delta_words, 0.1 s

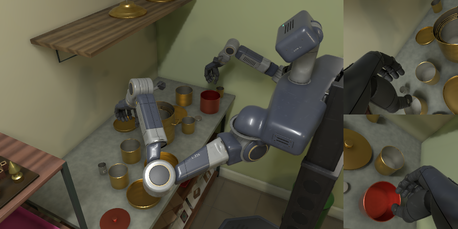R 214 780 1399, 9 99 -6, -74 11 67, 21, tips 15 29 124, 21 65 125, 4 64 125, -12 65 122, -28 67 109. L -164 681 910, 0 100 0, 61 0 -79, 43, tips 15 -18 124, 21 -75 125, 4 -76 125, -12 -76 122, -28 -78 110. Base. Camera 970, -1 58 81, 100 1 0

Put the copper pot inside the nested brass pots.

R left 4 down 38 near 7 ccw 2 tipleft 1 open 1t500499500i500500500m500500500r500500500l500500500 L right 0 open 1t500500500i500500500m500500500r500500500l500500500
